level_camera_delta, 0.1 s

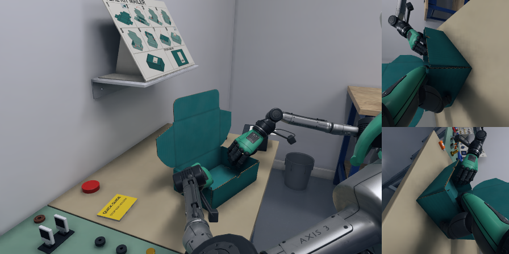R 178 489 862, -37 91 18, -63 -10 -77, 3, tips 14 38 123, 21 56 125, 1 55 122, -13 56 121, -29 55 109. L 3 489 700, -42 74 52, -73 6 -67, 5, tips 14 -35 123, 22 -55 124, 4 -55 124, -12 -56 121, -28 -57 109. Base. Camera 521, 0 37 93, 100 -1 0

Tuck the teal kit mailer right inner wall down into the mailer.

R500509501499501499497t508526489i500489495m504486491r500498499l502496499 L498517500502502501502t500501500i500498500m500498500r500498500l500498500 B500500500
